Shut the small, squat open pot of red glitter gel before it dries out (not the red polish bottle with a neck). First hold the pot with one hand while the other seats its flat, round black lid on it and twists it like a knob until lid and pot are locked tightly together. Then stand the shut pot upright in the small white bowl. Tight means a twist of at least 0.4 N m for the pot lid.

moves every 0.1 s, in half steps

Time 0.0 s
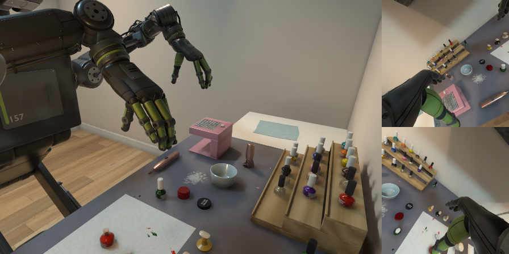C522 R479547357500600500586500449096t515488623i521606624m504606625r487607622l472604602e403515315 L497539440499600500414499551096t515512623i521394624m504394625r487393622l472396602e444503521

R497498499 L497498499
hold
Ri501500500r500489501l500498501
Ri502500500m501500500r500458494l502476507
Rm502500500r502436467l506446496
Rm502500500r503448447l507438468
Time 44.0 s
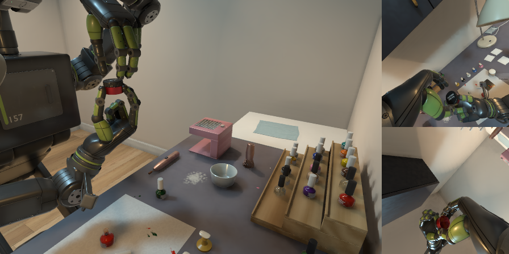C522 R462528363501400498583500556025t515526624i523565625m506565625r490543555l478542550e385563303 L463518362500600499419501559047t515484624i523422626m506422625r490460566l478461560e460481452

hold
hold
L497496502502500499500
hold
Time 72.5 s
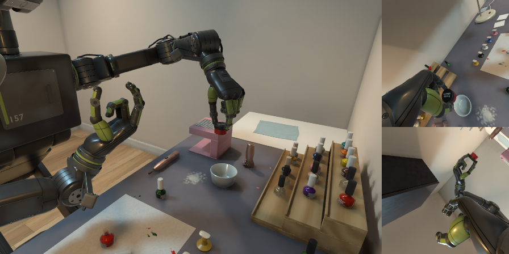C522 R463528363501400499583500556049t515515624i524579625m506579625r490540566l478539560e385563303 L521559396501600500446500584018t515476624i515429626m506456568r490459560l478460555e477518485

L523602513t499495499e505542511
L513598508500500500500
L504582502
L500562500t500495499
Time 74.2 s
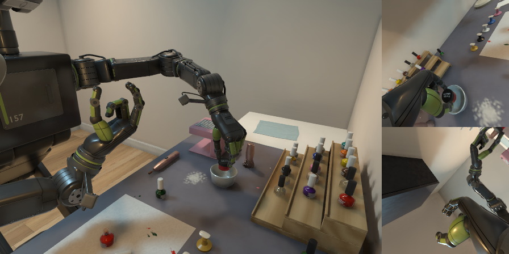C522 R462528363501400499583500556049t515515624i524579625m506579625r490540566l478539560e385563303 L524587398500600500445500584018t515476624i515429626m506456568r490459560l478460555e479529486

L496538501
L497534499
L497532499
L499524498
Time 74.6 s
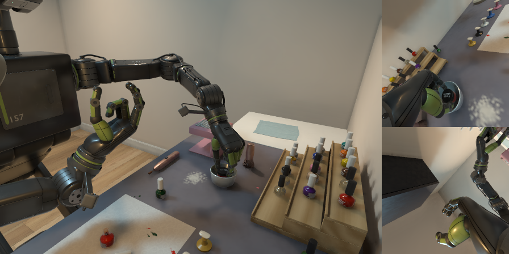C522 R463528363501400499583500556049t515515624i524579625m506579625r490540566l478539560e385563303 L524595398500600500446500584018t515476624i515429626m506456568r490459560l478460555e479533486

L497514499
hold
Lt500494499
Lt501493499i501507499m500500499r500500499l501500499
Lt501495499i501506499l500500499
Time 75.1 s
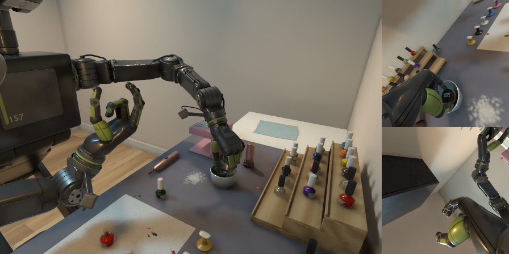C522 R462528363501400499583500556049t515515624i524579625m506579625r490540566l478539560e385563303 L524595397500600500446501584018t515476624i515430626m506456568r490459560l478460555e479533486

Lt500498500i500502500m500500499l500499500
Lt500501500i500499500m500500501r500500501l500500501
Lt500504500i500497500m500500501r500500501
hold
Li500497500
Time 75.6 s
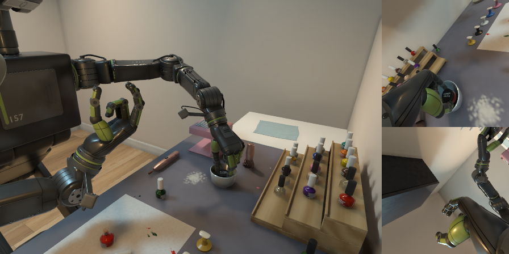C522 R462528363501400499583500556049t515515624i524579625m506579625r490540566l478539560e385563303 L524595397500600500446501584019t515476624i515429626m506456568r490459561l478460555e479533486

L498500501
Lt500504500i500496500
Lt500505500
hold
Lt500506501i500495500
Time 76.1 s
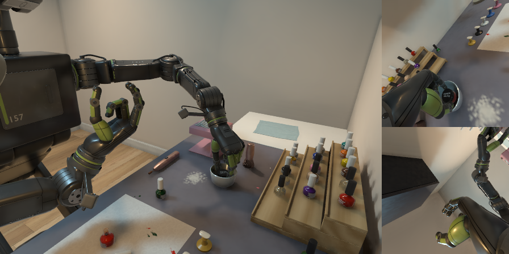C522 R462528363501400499583500556049t515515624i524579625m506579625r490540566l478539560e385563303 L524595397501600499446501584019t515477624i516428625m506456568r490459561l478460555e479533486

Lt500507501i499495500
hold
Lt500507501i499494500
Lt500508500
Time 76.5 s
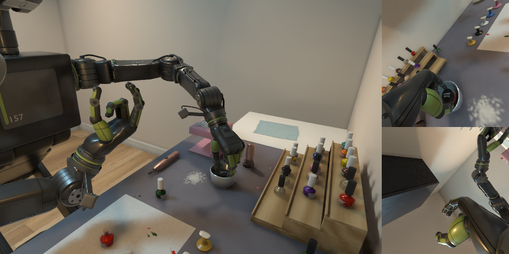C522 R462528363501400499583500556049t515515624i524579625m506579625r490540566l478539560e385563303 L524595397501600499446501584020t515477624i515428625m506456568r490459561l478460555e479533486

Lt500510500i499491500
Lt500511500i499490500
Lt500512501i500489501
Lt500513501
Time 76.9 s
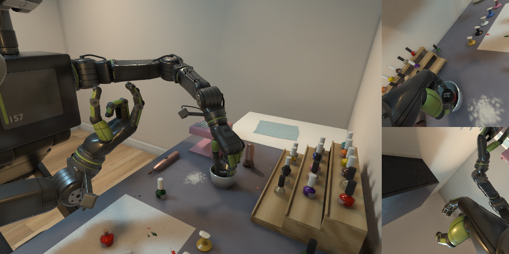C522 R462528363501400499583500556049t515515624i524579625m506579625r490540566l478539560e385563303 L524595397501600499446501584020t515477623i515428625m506456568r490459561l478460555e479533486

Li500488501
Lt500514501i499487500
Lt500515501
Lt500516501i499486500
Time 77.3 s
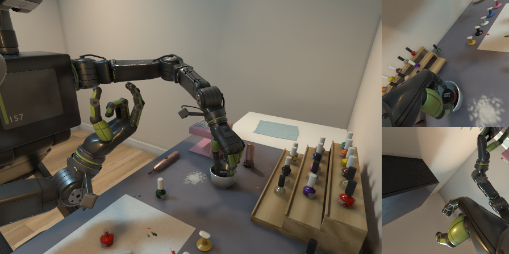C522 R462528363501400499583500556049t515515624i524579625m506579625r490540566l478539560e385563303 L524595397501600499446501584020t515478624i516428625m506456568r490459561l478460555e479533486

Lt500517501i499485500
Lt500515501i499486501
L498500501t500516501
L498496501i499485501
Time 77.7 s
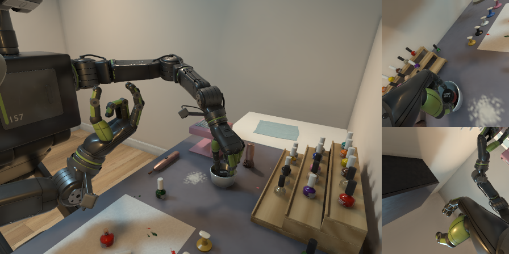C522 R462528363501400499583500556049t515515624i524579625m506579625r490540566l478539560e385563303 L524595397500600500446501584021t515478624i515427626m506456568r490459561l478460555e479533486

L498494501i499485500
L497494499
Lt499516500e501494497
hold
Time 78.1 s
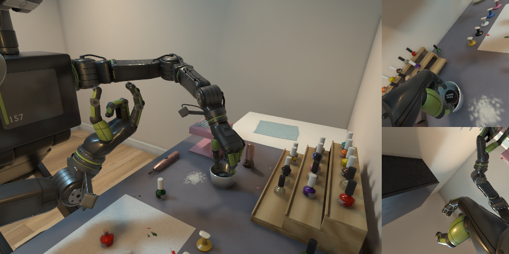C522 R462528363501400499583500556049t515515624i524579625m506579625r490540566l478539560e385563303 L524594397500600500446500584024t515480625i515426626m506456568r490459561l478460555e479532486

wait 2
Li499486500
Rt500494500i500506500m500506500 L498498501t499514500
Rt500489500i500510500m500511500 L497492502
L497482502
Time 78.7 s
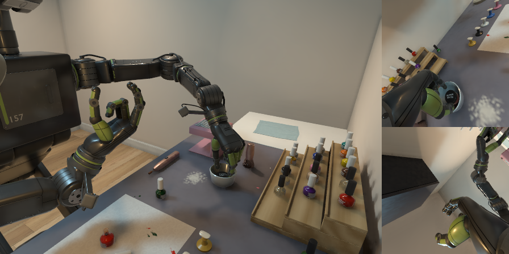C522 R463528363501400499583500556059t515510624i524584625m506584625r490540566l478539560e385563303 L524594398500600500446500584025t515481624i515425626m506456568r490459561l478460555e479532486

L496458501
L493434500t500513500
L483414500t500512500
L472402502t500519499i499480498m500500501r500500501l500500501e491458511
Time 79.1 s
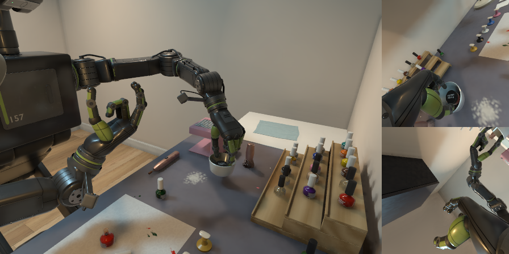C522 R463528363501400499583500556070t515504624i524589625m506590625r490540566l478539560e385563303 L523582398500600500446500584025t514481624i515425626m506456568r490459561l478460555e478528487

L460400506t500530497i499470496m500500504r500500502l500500502
L451406507i500474496m500500505r500501503
L455426505t501503500i501499501m500500505r500501503
L463446503t501490502i501511503r500501503l500500502
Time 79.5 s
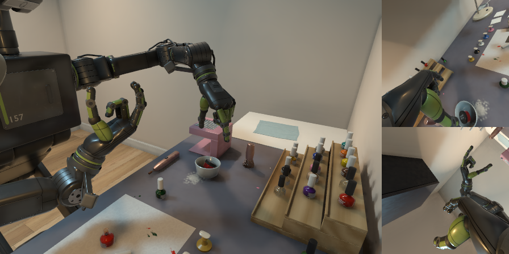C522 R462528363501400499583500556070t515504624i524589625m506590625r490540566l478539560e385563303 L514563399501600500445501584066t515508622i515397623m506457573r490460563l478460557e475520491

L480472502t500488502i500513503r500500502
Lt500493501i500507501r500500502
L497498499t500497500i500503500l501500501
hold
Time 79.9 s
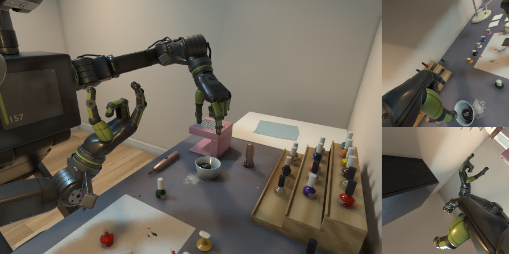C522 R463528363501400499583500556070t515504624i524589625m506590625r490540566l478539560e385563303 L512559399500600500445500584047t515496624i515411625m506457574r490460566l478460559e475519492

hold
Ll500501501
hold
R494498499
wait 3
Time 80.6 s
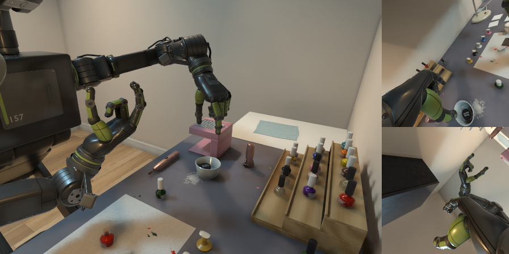C522 R462528363501400499583500556070t515504624i524589625m506590625r490540566l478539560e384563303 L512560399500600500445500584047t515496624i515411625m506457574r490460566l478461560e475519492

L499512506500496500500t500512500i500489500
L500526510500490500500t500515499i500486499
L500536514500486500500t500513499i500487498
L500540514499484498500e496508512
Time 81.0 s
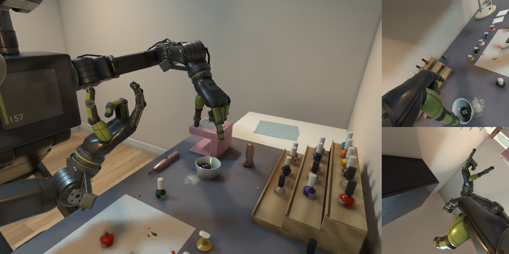C522 R462528363501400499583500556070t515504624i524589625m506590625r490540566l478539560e384563303 L512565401500600500440500580067t515509624i515398625m506457574r490460566l478461560e474521494

L501544516500482500500
L500542517500482500500
L499544516500484500500
L500544514500484500500
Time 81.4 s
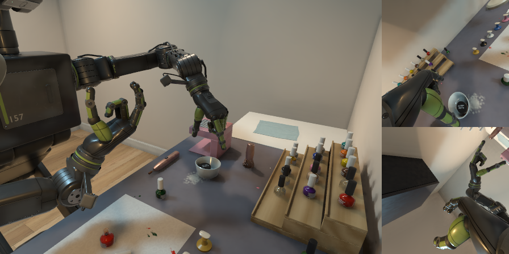C522 R462528363501400499583500556070t515504624i524589625m506590625r490540566l478539560e384563303 L513574405500600500431500572070t515511623i515395624m506457574r490460566l478461560e474524496

L501544512500486500500
L501542509499488498500
L498544508
L499546506502498499500
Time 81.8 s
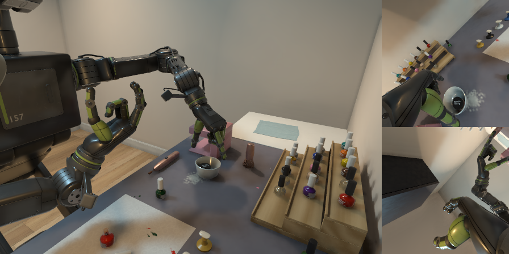C522 R462528363501400499583500556070t515504624i524589625m506590625r490540566l478539560e384563303 L513585407500600499425501566070t515511623i515395624m506457574r490460566l478461560e474528497

L499546503e504512495
L498544501e504508492
L498534501
L497526499
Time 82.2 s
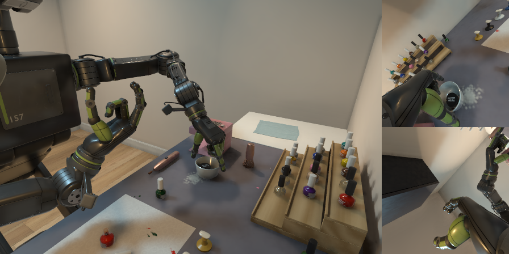C522 R462528363501400499583500556070t515504624i524589625m506590625r490540566l478539560e384563303 L513594408500600500425500566070t515511623i515395624m506457574r490460566l478461560e474530497

L497514499
hold
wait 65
Lt500492501i500510501
hold
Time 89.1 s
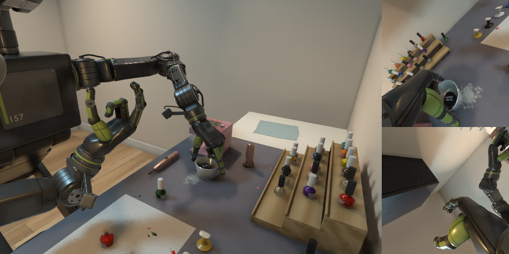C522 R462528363501400499583500556070t515504624i524589625m506590625r490540566l478539560e384563303 L513596408501600500425501566070t515511623i515395624m506457574r490460566l478461560e474531496

Li500508501
Lt500495500i500507500
Lt500495500i500507500
hold
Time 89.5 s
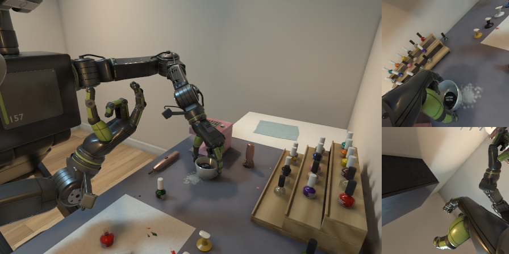C522 R462528363501400499583500556070t515504624i524589625m506590625r490540566l478539560e384563303 L513596408501600500425501566053t515501624i515409625m506457574r490460566l478461560e474531496

Lt500495500i500499500
Lt500499500i500502500
Lt500495501i501508501r500500499l501500499
Lt500492501i501514501m500500497r500500497l501500497
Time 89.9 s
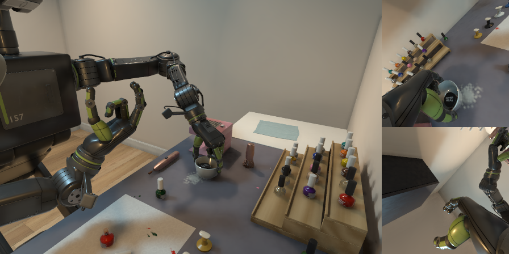C522 R462528363501400499583500556070t515504624i524589625m506590625r490540566l478539560e384563303 L513596408501600500425501566050t515498624i515410625m506457574r490460566l478461560e474531496

Lt500488500i501514500
Lm500500497r500500497
Lm500500497r500500497l501499497
Lt500488501m500500497
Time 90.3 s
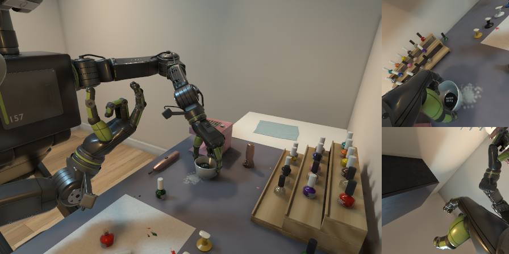C522 R462528363501400499583500556070t515504624i524589625m506590625r490540566l478539560e384563303 L513596408501600500425501566048t515498624i515413625m506456570r490460563l479461556e474531496

Lm500500497r500500497
Lm500500497r500500497l500500498
hold
L499494498m500500497r500499497l500500498
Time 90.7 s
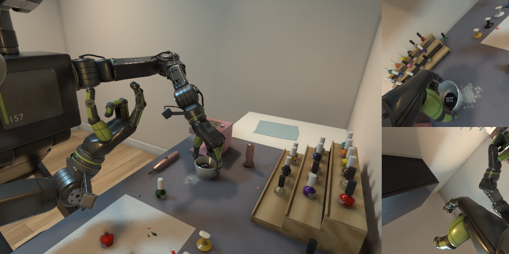C522 R462528363501400499583500556070t515504624i524589625m506590625r490540566l478539560e384563303 L513596408501600500425501566048t515498625i515413625m506456566r490460559l479460553e474531496

L502486496
L508482490
L515486483t501488501i500512500m500499498r499499499l500499499
L521490478
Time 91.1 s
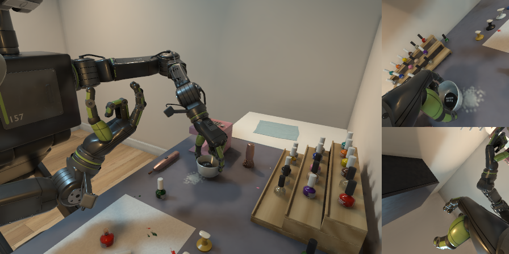C522 R462528363501400499583500556070t515504624i524589625m506590625r490540566l478539560e384563303 L515594406501600500425501566048t515498625i515413625m506456564r490459557l479460552e475530494

L525494476
L523496474r500499499l500499499
L522496475
L521498478
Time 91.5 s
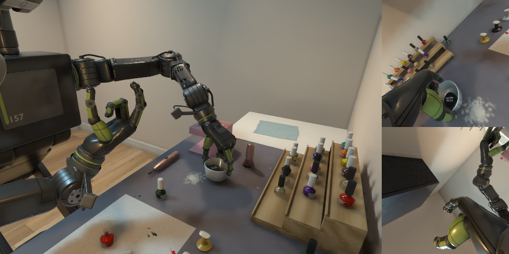C522 R462528363501400499583500556070t515504624i524589625m506590625r490540566l478539560e384563303 L521594401500600500425500566049t516498625i515412625m506455563r490458556l478458551e478530488

L521502478
L516506481
L509508489
L502508496
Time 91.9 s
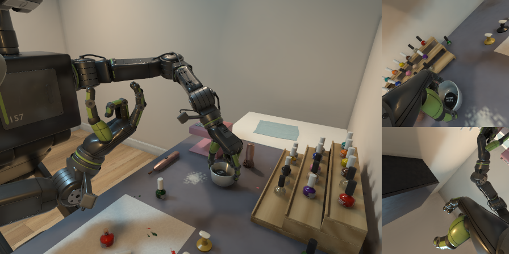C522 R462528363501400499583500556070t515504624i524589625m506590625r490540566l478539560e384563303 L525596397500600500425500566049t516498625i515412625m506455563r490458556l478458551e479531483

hold
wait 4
L500498500
L498500501t499489500r500499500
Le501494497
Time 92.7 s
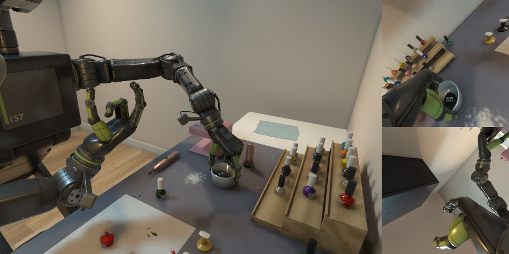C522 R462528363501400499583500556070t515504624i524589625m506590625r490540566l478539560e384563303 L525596397501600500425501566049t516498625i515412625m506455563r490458556l478458551e480532483

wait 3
Lt500494500i501507500
Lt500499500i500501500
Lt500502500i500498500
Lt500504500i500496500
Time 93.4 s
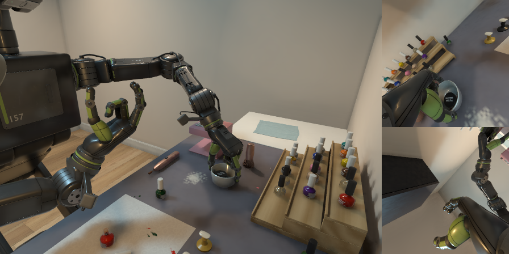C522 R462528363501400499583500556070t515504624i524589625m506590625r490540566l478539560e384563303 L525597397501600500425501566051t515499624i515410625m506455563r490457556l478458551e480531483

Lt500509500i500489500m500501502r500501502l500501501
Lt500512499i500486499m500501506l500501504
Lt500508499m500502507r500502506l500501503
Lm500501507r500501504l501501505
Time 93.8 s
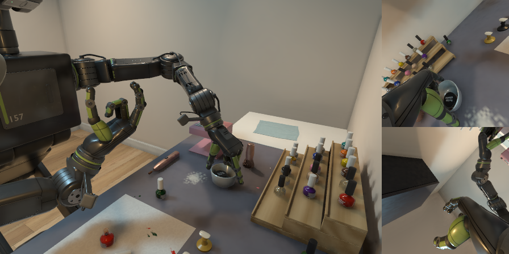C522 R462528363501400499583500556070t515504624i524589625m506590625r490540566l478539560e384563303 L525597397501600500425501566069t515511624i515396624m506457569r490459560l478459554e480531483

Lm500500505l500500503
Lm500499504r500500502l500500503
L499494498r500500502l500500502
L499490498
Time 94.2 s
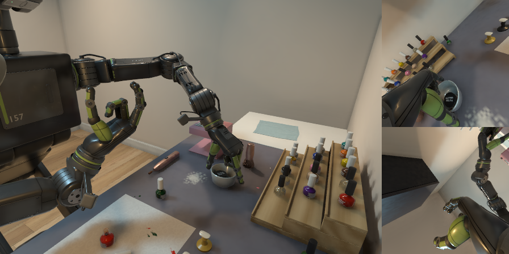C522 R462528363501400499583500556070t515504624i524589625m506590625r490540566l478539560e384563303 L525596397501600500425501566069t515510623i515396624m506457574r490459563l478460558e480531483

L497476499r500500502
L497454499r500500502l501500501
L496430501r500500502
L493410500
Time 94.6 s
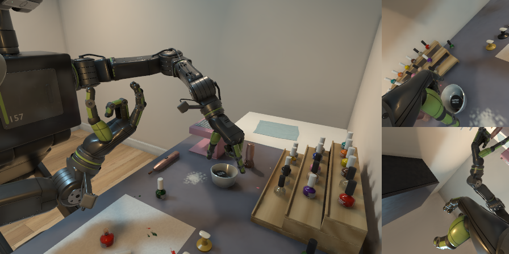C522 R462528363501400499583500556070t515504624i524589625m506590625r490540566l478539560e384563303 L525588397501600500425501566069t515511623i515396624m506456574r490459565l479460559e479528484

L486398500l500501501e492458506
L473398504e488454511
L467410505
L466430504
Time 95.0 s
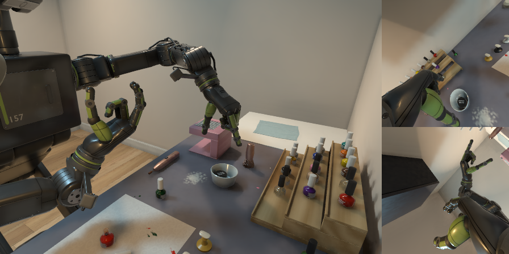C522 R462528363501400499583500556070t515504624i524589625m506590625r490540566l478539560e384563303 L521567398501600500425501566069t515511623i515396624m506456574r490459566l479461560e477519487

L473454504
L487478502
hold
hold
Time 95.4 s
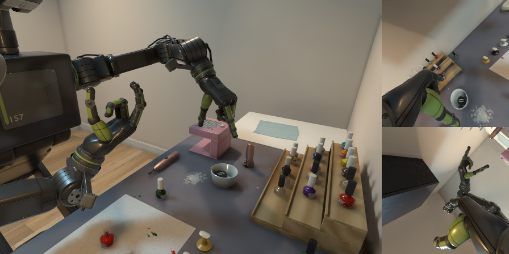C522 R462528363501400499583500556070t515504624i524589625m506590625r490540566l478539560e384563303 L518562398501600500425501566069t515511623i515396624m506456574r490459566l478461560e476517488

hold
hold
hold
hold
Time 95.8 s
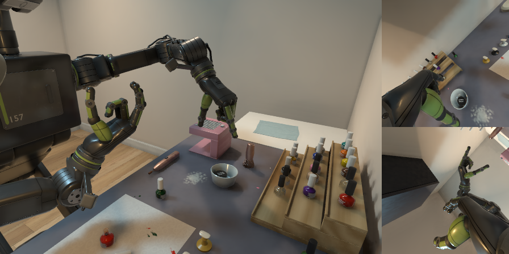C522 R462528363501400499583500556070t515504624i524589625m506590625r490540566l478539560e384563303 L518562398501600500425501566069t515511623i515396624m506456574r490459566l478461560e476517488

L497498499
hold
hold
hold
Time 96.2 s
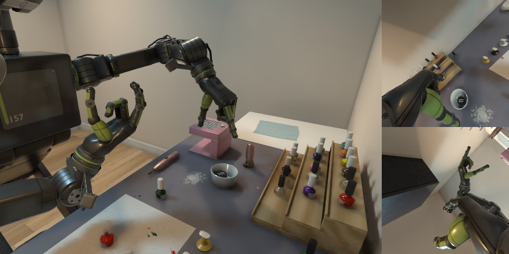C522 R462528363501400499583500556070t515504624i524589625m506590625r490540566l478539560e384563303 L518562398501600500425501566069t515511623i515396624m506456574r490459566l478461560e476517488

done
